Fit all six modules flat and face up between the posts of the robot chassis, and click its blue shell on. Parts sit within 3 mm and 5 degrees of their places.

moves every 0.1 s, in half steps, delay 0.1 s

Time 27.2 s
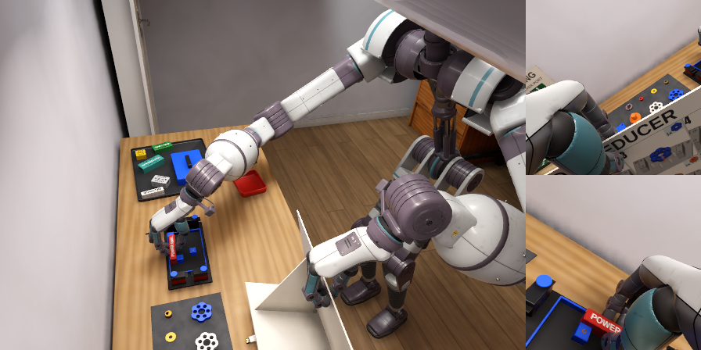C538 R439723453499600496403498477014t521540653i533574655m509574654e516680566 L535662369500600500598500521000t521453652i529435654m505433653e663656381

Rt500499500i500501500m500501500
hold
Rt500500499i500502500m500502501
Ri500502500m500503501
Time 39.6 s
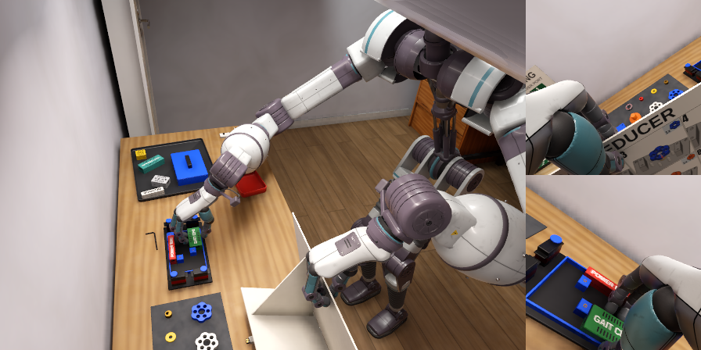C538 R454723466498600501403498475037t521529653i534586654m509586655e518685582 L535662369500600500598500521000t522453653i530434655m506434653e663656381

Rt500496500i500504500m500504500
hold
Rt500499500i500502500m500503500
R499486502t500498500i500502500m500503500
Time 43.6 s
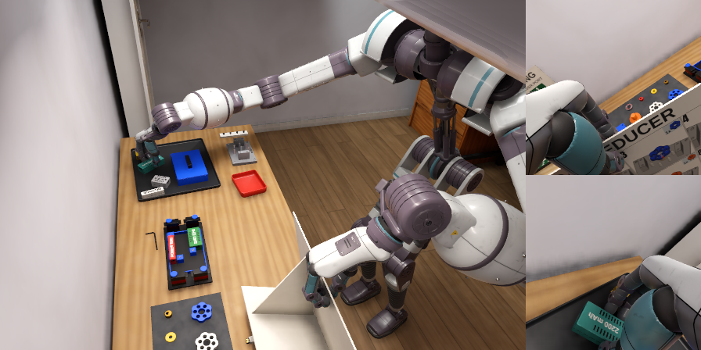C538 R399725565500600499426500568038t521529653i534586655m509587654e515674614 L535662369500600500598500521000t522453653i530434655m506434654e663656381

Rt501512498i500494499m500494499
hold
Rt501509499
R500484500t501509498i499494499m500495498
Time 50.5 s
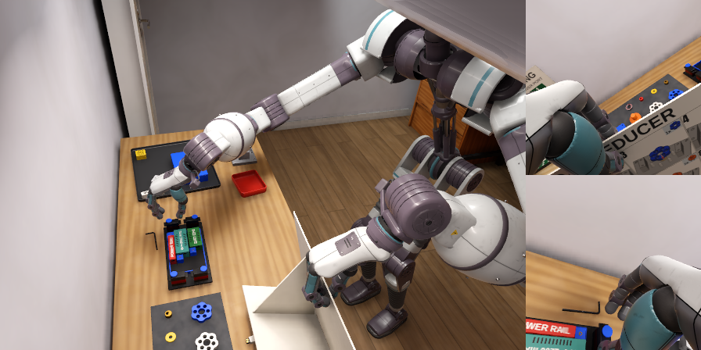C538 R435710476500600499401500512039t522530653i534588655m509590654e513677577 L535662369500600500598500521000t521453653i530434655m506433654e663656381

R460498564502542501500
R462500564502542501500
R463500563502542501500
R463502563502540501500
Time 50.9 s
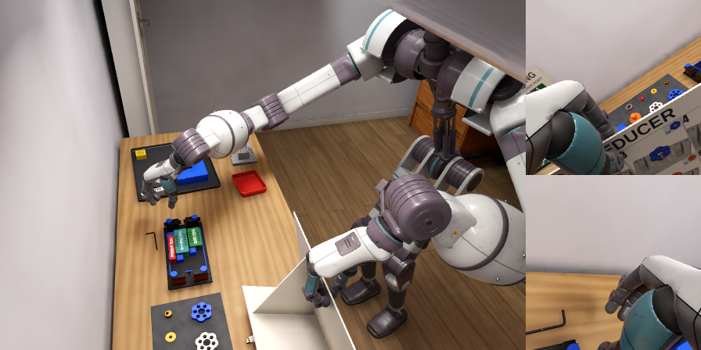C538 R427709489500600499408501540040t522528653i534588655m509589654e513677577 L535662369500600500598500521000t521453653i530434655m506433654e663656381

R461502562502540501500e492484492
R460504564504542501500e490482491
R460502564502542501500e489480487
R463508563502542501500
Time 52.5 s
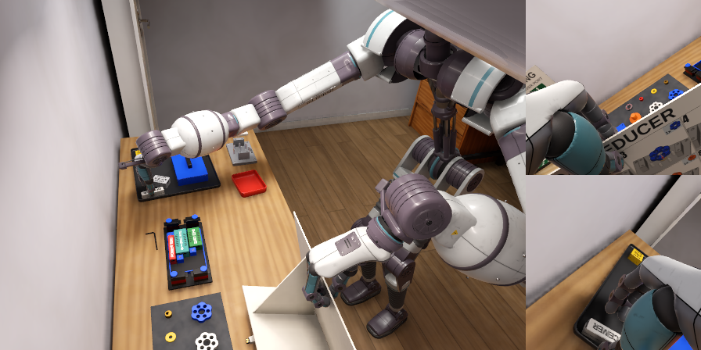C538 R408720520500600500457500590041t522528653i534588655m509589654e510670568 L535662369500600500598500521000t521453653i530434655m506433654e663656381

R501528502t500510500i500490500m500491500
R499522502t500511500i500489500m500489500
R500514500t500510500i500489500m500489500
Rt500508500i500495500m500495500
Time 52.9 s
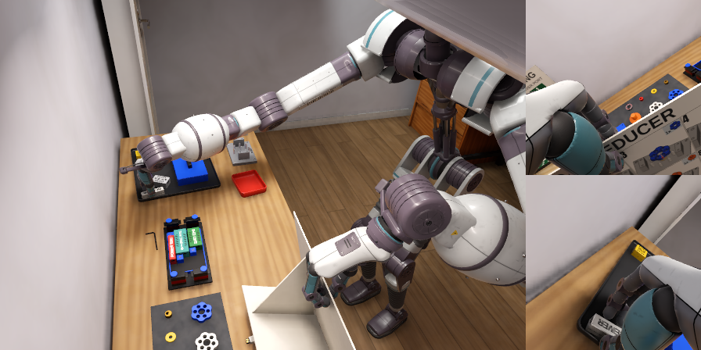C538 R408724520500600500457500590022t522537653i534579655m509580654e511671568 L535662369500600500598500521000t521453653i530434655m506433654e663656381

Rt500499500i500499500m499500500
Rt500503499i499498499m500499499
Rt501507497i499495498m500496498
Rt501511497i499494498m500495498
hold
Rt501511497i499494498m499495498
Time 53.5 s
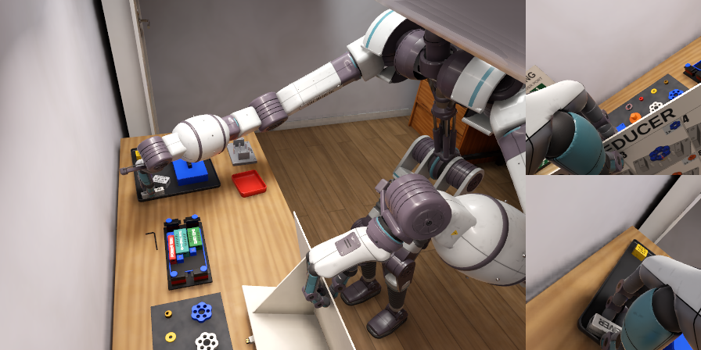C538 R408725520500600500457500590014t522540653i534574655m509575654e511672568 L535662369500600500598500521000t521453653i530434655m506433654e663656381

hold
R500486500
R500462500
R507438489500494500500e490486516
R523432469500484500500e492492521
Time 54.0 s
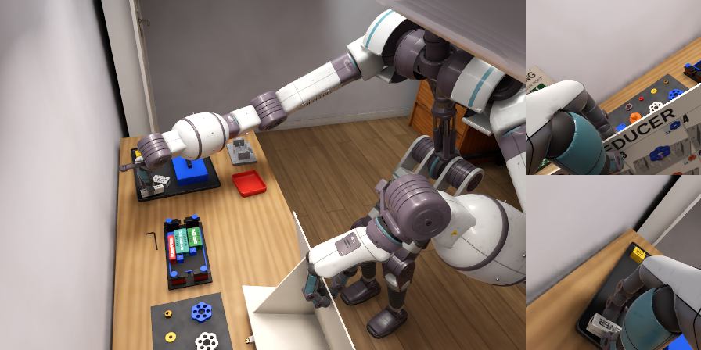C538 R408722520500600500457500590014t521540653i534574654m509575654e511671568 L535662369500600500598500521000t521453653i530434655m506433654e663656381

R539442446501474498500
R549462430501466498500
R552480427501462498500
R553492423501460498500
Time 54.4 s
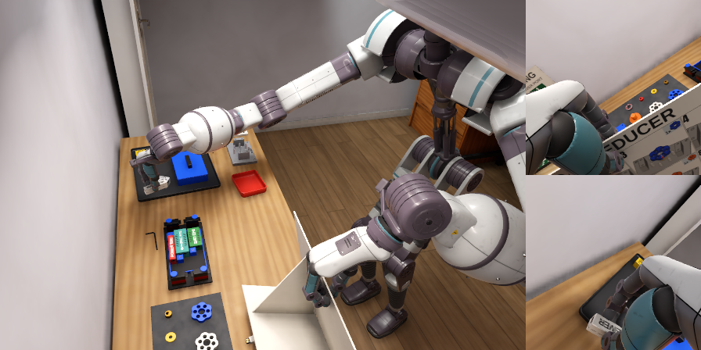C538 R416710509500600500440500580014t521540653i534574654m509575654e510671572 L535662369500600500598500521000t521453653i530434655m506433654e663656381

R551494425498462499500e509516506
R553496425498462499500
R554500427499462498500
R553500423499460498500
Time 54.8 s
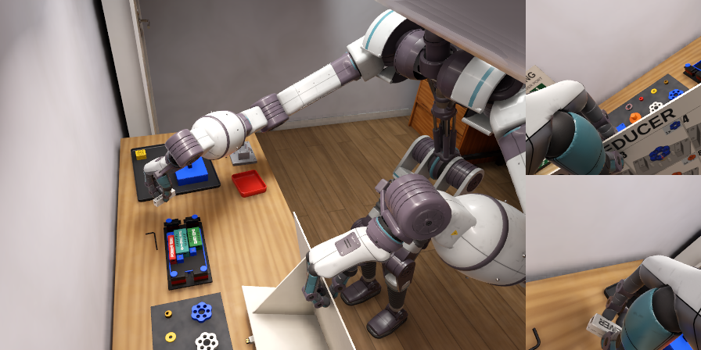C538 R426709494499600500421499561014t521540653i534574654m509575654e512675573 L535662369500600500598500521000t521453653i530434655m506433654e663656381

R553500423499460498500
R553500425498462499500e506508493
R553500425498462499500e504506493
R553500425498462499500e504506491
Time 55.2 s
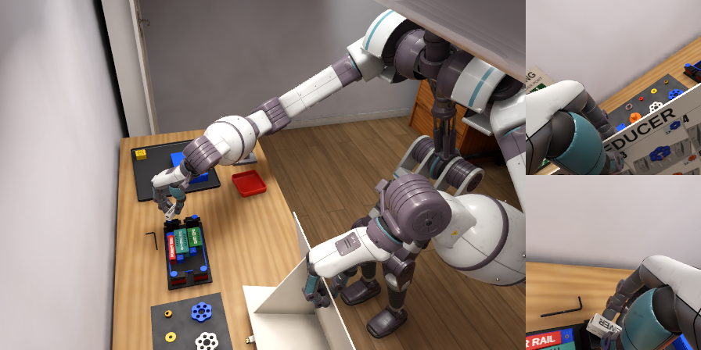C538 R436709481500600500409500541014t521540653i534574654m509575654e514678571 L535662369500600500598500521000t521453653i530434655m506433654e663656381

R555502424499462498500e506508485
R553502425498462499500e506506485
R553502425498460499500e507504483
R552506427498462499500e507504481
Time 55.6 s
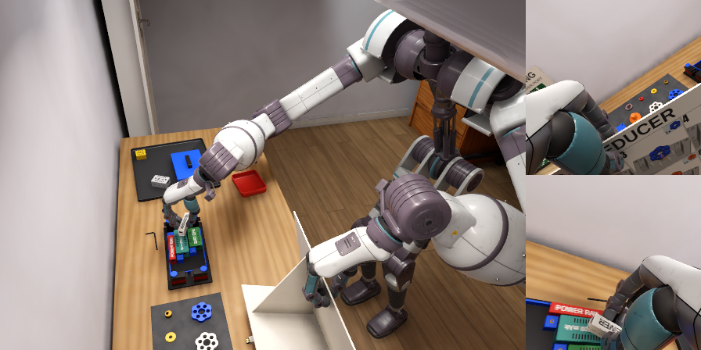C538 R447709465500600500401500515014t521540653i534574654m509575654e515679568 L535662369500600500598500521000t521453653i530434655m506433654e663656381

R552512427498462499500
R552520427498464499500
R543526441498470499500
R529534462498480499500
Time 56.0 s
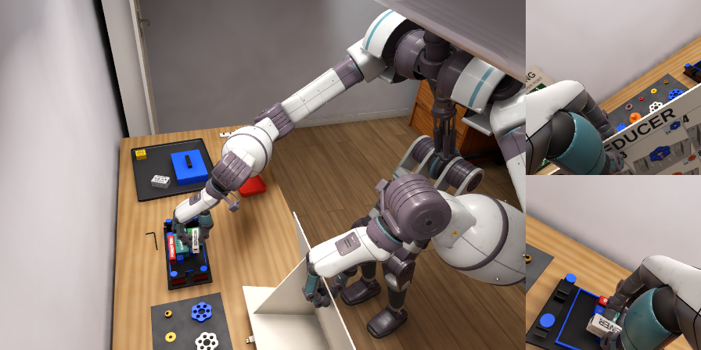C538 R457711451500600500401500488014t521540653i534574654m509575654e517680564 L535662369500600500598500521000t521453653i530434655m506433654e663656381

R513530483498490499500
R503516495498496499500
hold
hold
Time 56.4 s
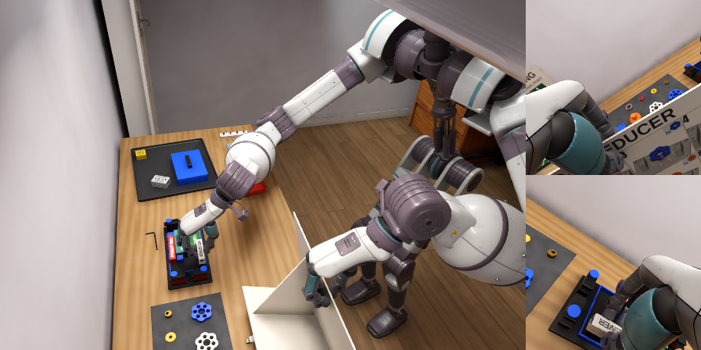C538 R461717445500600500402500479014t521540653i534574654m509575654e519682562 L535662369500600500598500521000t521453653i530434655m506433654e663656381

hold
R500502500
R500508500
R500516500500498500500
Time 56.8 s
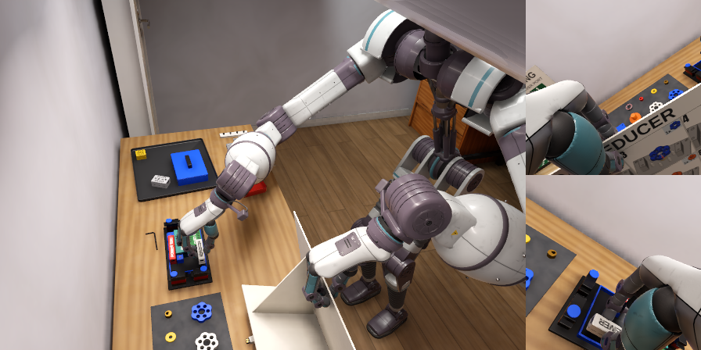C538 R461717445500600500402500479014t521540653i534574654m509575654e519682562 L535662369500600500598500521000t521453653i530434655m506433654e663656381

R500522500
R499524502e501502502
R500524500e501502502
R500516500
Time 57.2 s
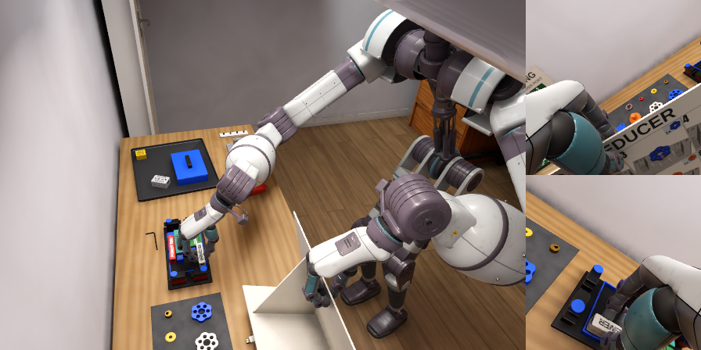C538 R461721445500600500403500478014t521540653i534574654m509575654e520684563 L535662369500600500598500521000t521453653i530434655m506433654e663656381

R502512501
hold
hold
hold
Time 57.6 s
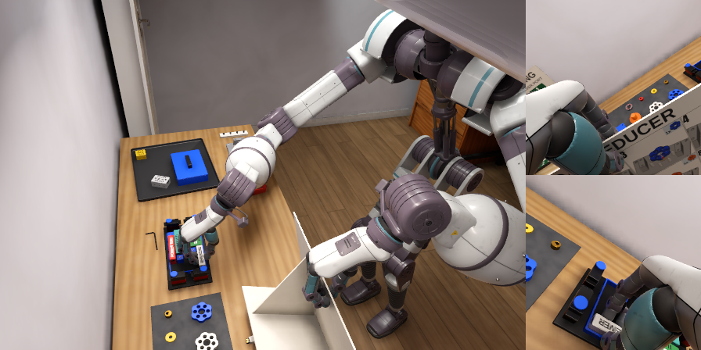C538 R461723445500600500403500478014t521540653i534574654m509575654e520684563 L535662369500600500598500521000t521453653i530434655m506433654e663656381

R500500500t500508498i499495499m500496499
R500502500t500503500i500498500m500499500
Rt500499500i500501500m500501500
R500500500
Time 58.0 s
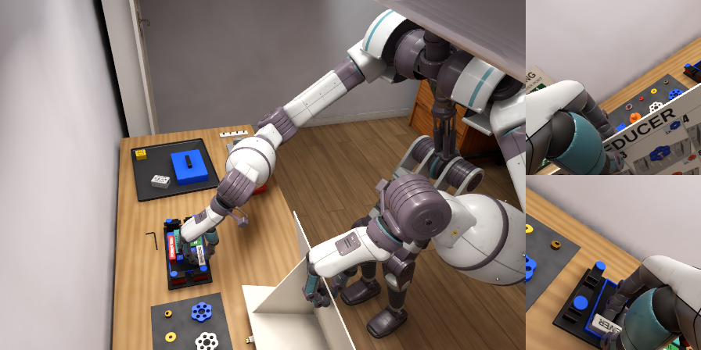C538 R461723445500600500403500478015t521540653i533574655m509575654e520684563 L535662369500600500598500521000t521453653i530434655m506433654e663656381

Rt500499500i500501500m500501500
Rt500499500i500501500m500501500
Rt500497500i500503500m500503500
Rt500496500i500504500m500504500
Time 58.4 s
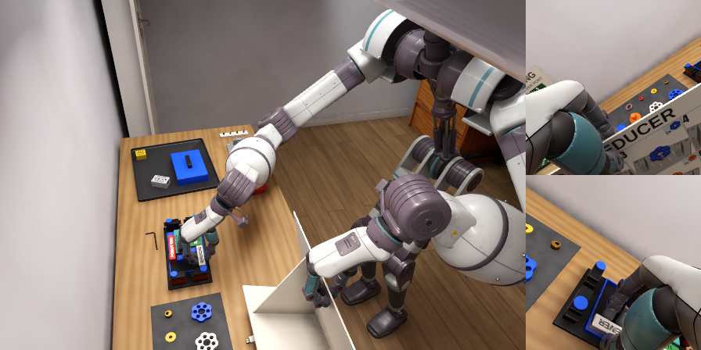C538 R461723445500600500403500478018t521538653i534576655m509577654e520684563 L535662369500600500598500521000t521453653i530434655m506433654e663656381

Ri500504500
Rt500499500i500503500m500502500
Rm500501500
hold
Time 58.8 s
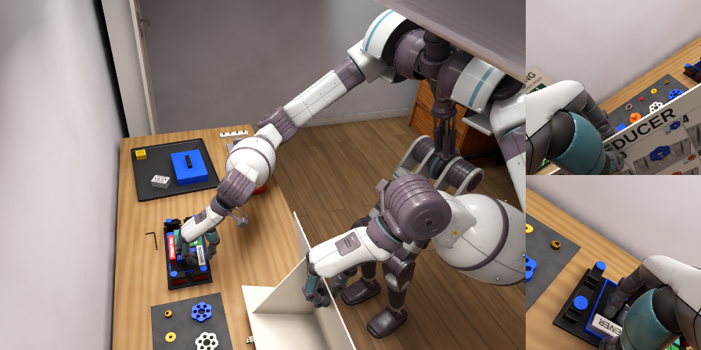C538 R461723445500600500403500478025t521535653i534580655m509580654e520684563 L535662369500600500598500521000t521453653i530434655m506433654e663656381

hold
hold
R499474504t500497500i500503500m500503500
R494450513t500493500i500507500m500507500
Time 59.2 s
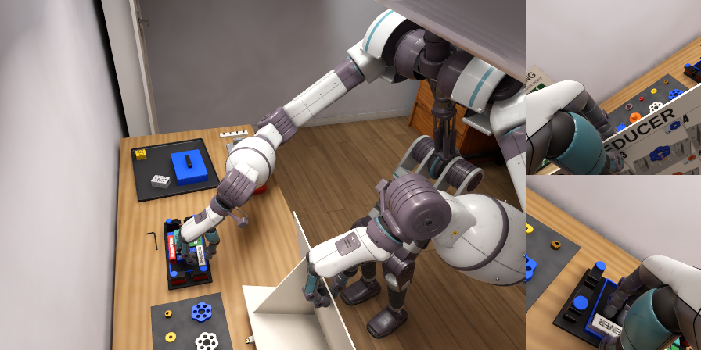C538 R461723445500600500403500478026t521535653i534581655m509581654e520684563 L535662369500600500598500521000t521453653i530434655m506433654e663656381

R479436540t500490500i500510500m500510500
R465446569t500489500i500511500m500511500
R451460592501498498500t500489500i500511500m500511500e473482578
R446474602m500508500e476482589 Lt502490497m501504498
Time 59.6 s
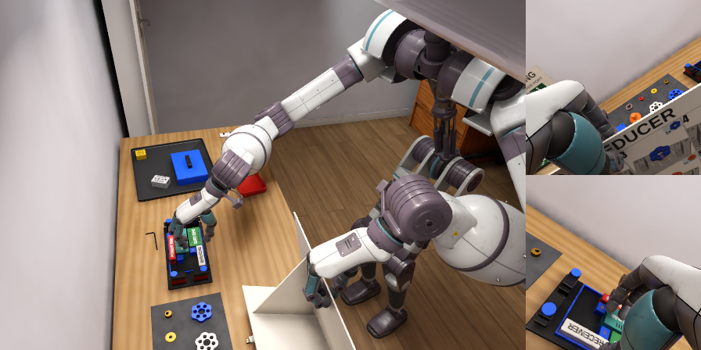C538 R456712454500600500402499478048t521524653i534592655m509592654e517681569 L535662369500600501598500521000t521453653i530434655m506433654e663656381

R445488607501496498500
R445492607
R445498607500498500500
R445500607500498500500e497486588
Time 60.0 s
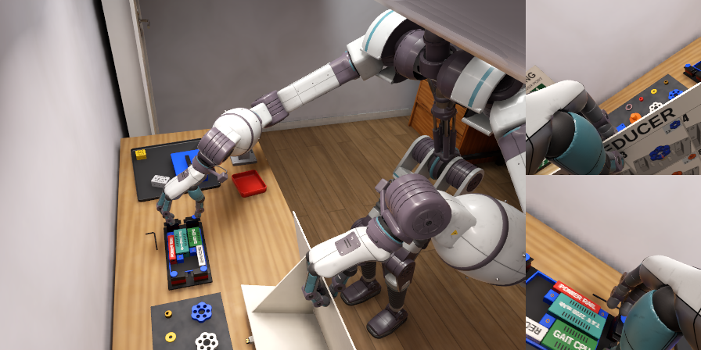C538 R445709476500600500403500476059t521518653i534598655m509598654e514679587 L535662369500600501598500521000t522453653i530434655m506434654e663656381

R445498607e498482586
R445496607500498500500e501480583
R445500607e504484578
R445500607500498500500e505482576
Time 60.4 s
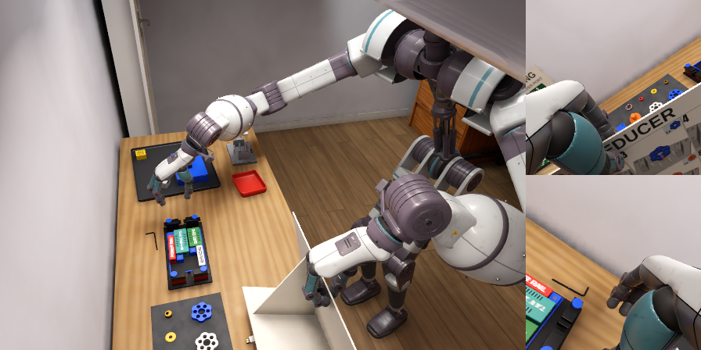C538 R435709494500600500403500474059t521518653i534598655m509598654e513676604 L535662369500600501598500521000t522453653i530434655m506434654e663656381

R445500607500498500500e506480572
R445500606500496500500e509478569
R445496607e510476565
R445500607e509478560
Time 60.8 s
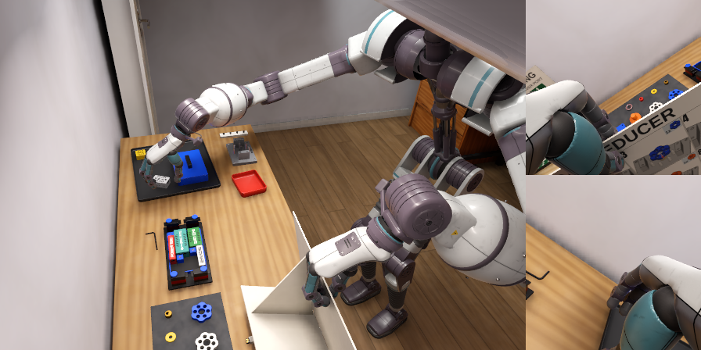C538 R424709516500600500404500472059t521518653i534598655m509598654e515672619 L535662369500600501598500521000t522453653i530434655m506434654e663656381

R445500607500498500500e509478558
R445498607e509476552
R445496607500498500500e510476548
R445498607498498499500e510476542
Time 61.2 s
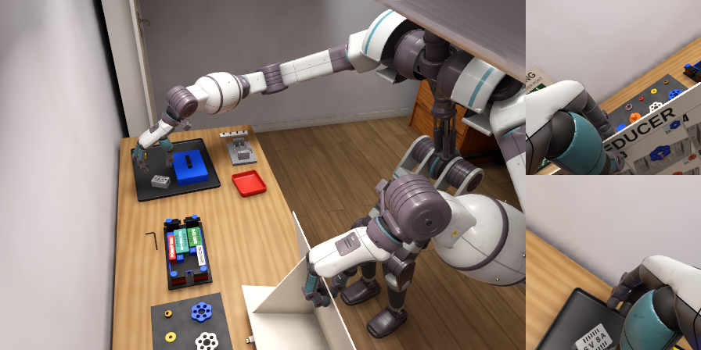C538 R413709537500600500404501471059t521518653i534598655m509598654e516667630 L535662369500600500598500521000t522453653i530434655m506434654e663656381

R445502607e507480537
R445500607499498502500e506478533
R445508607e504482526
R446508604499498502500
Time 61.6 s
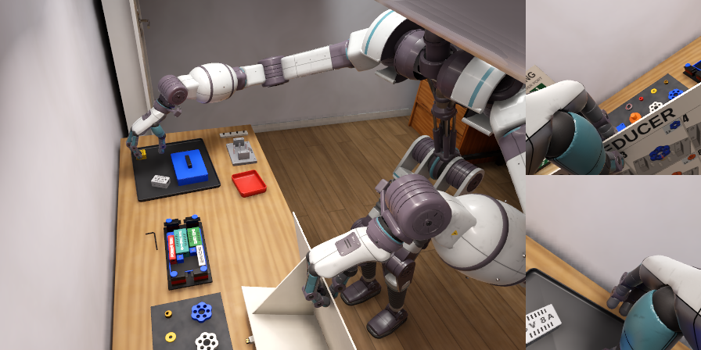C538 R400710561501600500405501469059t521518653i534598655m509598654e518663637 L535662369500600500598500521000t522453653i530434655m506434654e663656381

R449524598
R456534588499498502500
R470542560
R483544533
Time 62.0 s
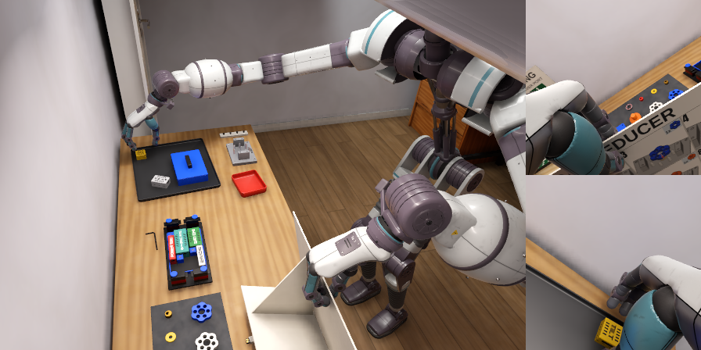C538 R390715580500600499405500468059t521518653i534598655m509598654e518661640 L535662369500600500598500521000t522453653i530434655m506434654e663656381

R495530511502500501500
R499512504
hold
hold
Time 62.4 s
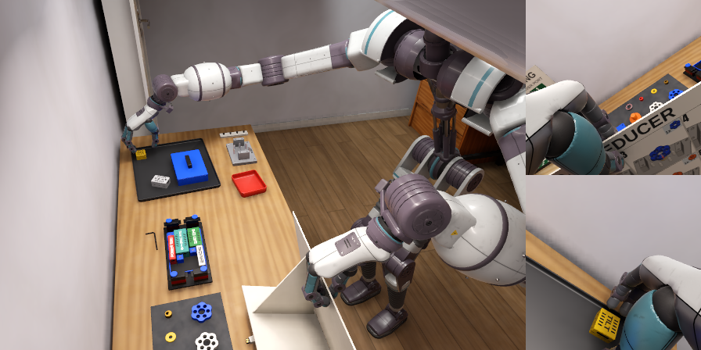C538 R389720583500600500405500468059t521518653i534598655m509598654e518662638 L535662369500600500598500521000t522453653i530434655m506434654e663656381

hold
R500510500
R500518500
R501520498
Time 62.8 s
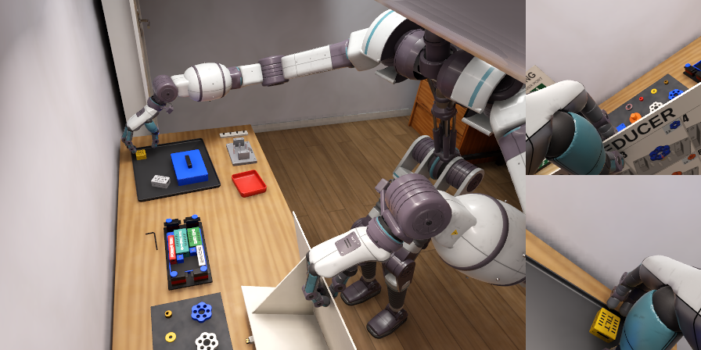C538 R389720583500600500405500468059t521518653i534598655m509598654e518662638 L535662369500600500598500521000t522453653i530434655m506434654e663656381

R500514500
R508508502
R515504506
R519502507
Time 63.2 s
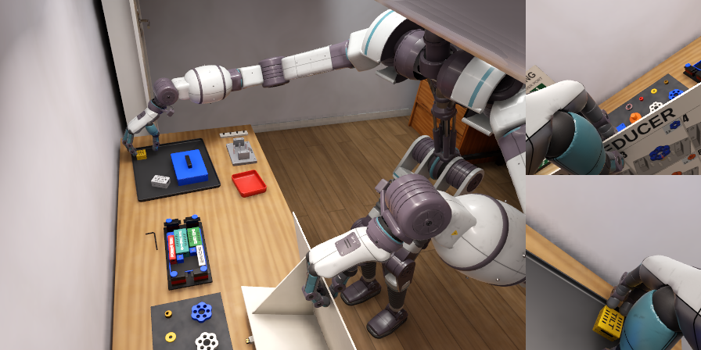C538 R389723583500600500405500468060t521518653i534598655m509599654e518664638 L535662369500600500598500521000t522453653i530434655m506434654e663656381

R517500507
R509496504
R498490499
R481490493
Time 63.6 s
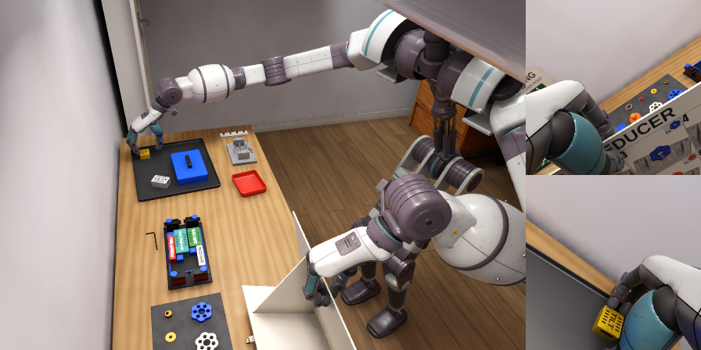C538 R392723584500600500405500468060t521518653i534598655m509599654e520664642 L535662369500600500598500521000t522453653i530434655m506434654e663656381

R470492488
R476498489
hold
hold
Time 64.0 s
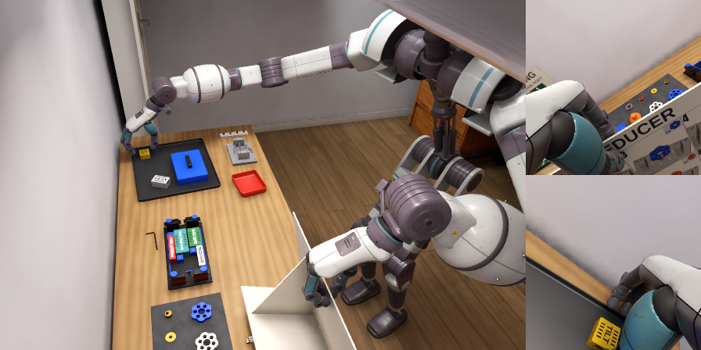C538 R387722582501600500405501467060t521518653i534598655m509599654e517663636 L535662369500600500598500521000t522453653i530434655m506434654e663656381

hold
hold
hold
R501510502500502500500t501503500i500498500m500499500
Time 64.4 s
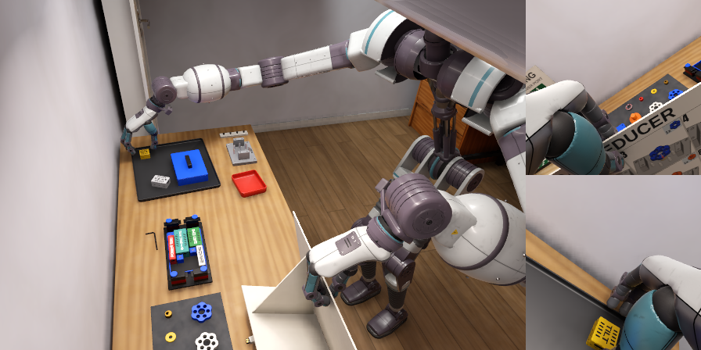C538 R388722582500600500405500468060t521518653i534598655m509599654e517663636 L535662369500600500598500521000t522453653i530434655m506434654e663656381

R503518503t501507500i500495500m500495500
R505522503500502500500t500510500i500491500m500492500
R503518503t500511500i500489500m500489500
Rt500510500i500489500m500489500
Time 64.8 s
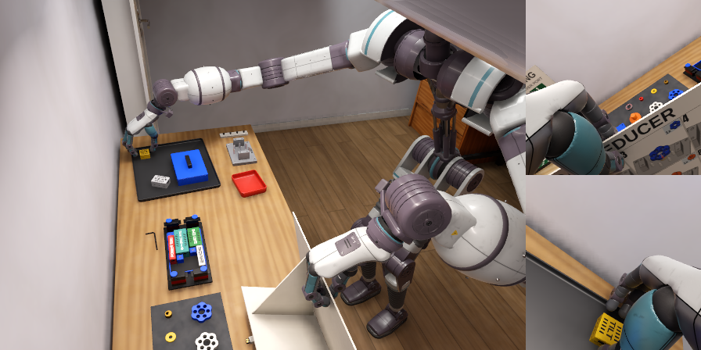C538 R388725583500600500405500469046t521526653i534592655m509593654e518664636 L535662369500600500598500521000t522453653i530434655m506434654e663656381

R500504500t500503500i500495500m500494500
Rt500497500i500499500m500499500
Rt500503499i500498499m500499499
Rt501509498i499496499m500498499
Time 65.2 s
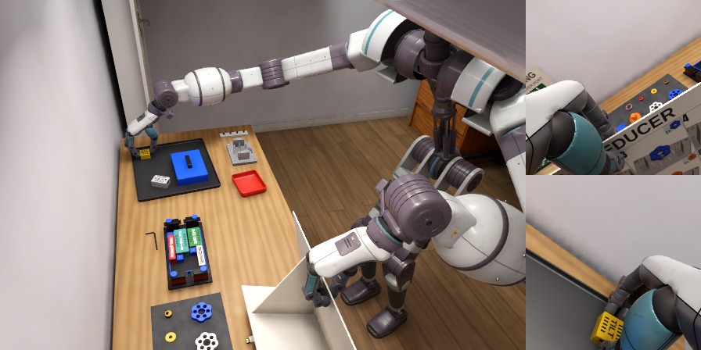C538 R388726583500600500405500469037t521528654i534586655m509586655e518665636 L535662369500600500598500521000t522453653i530434655m506434654e663656381

Rt501513497i499495498m500495498
Ri499495499
R500484500i500494499m500495499
R500456500e496478514
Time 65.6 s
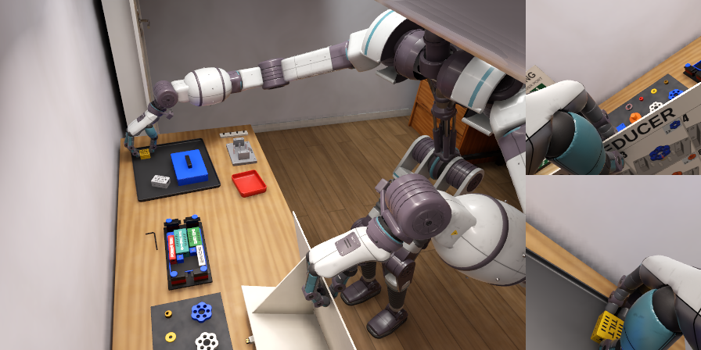C538 R388726583500600500405500469034t521531653i533585654m509586654e518665636 L535662369500600500598500521000t522453653i530434655m506434654e663656381

R506432485
R518426455m500494498
R531442421500502500500
R536460402
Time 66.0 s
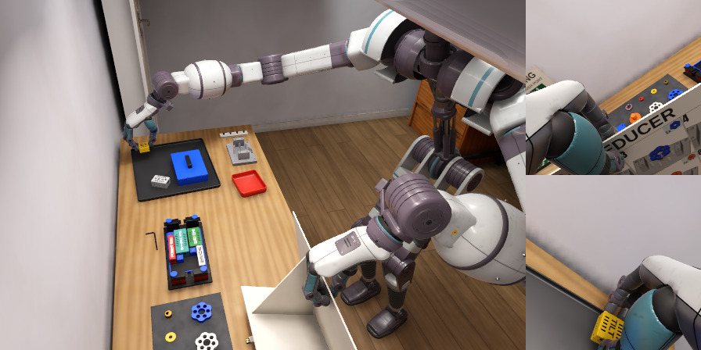C538 R390715579500600500405500469034t521531653i534585655m509586654e517661639 L535662369500600500598500521000t522453653i530434655m506434654e663656381

R541480391
R542490387499502498500
R544496388e489514462
R544500389500502500500e488514460
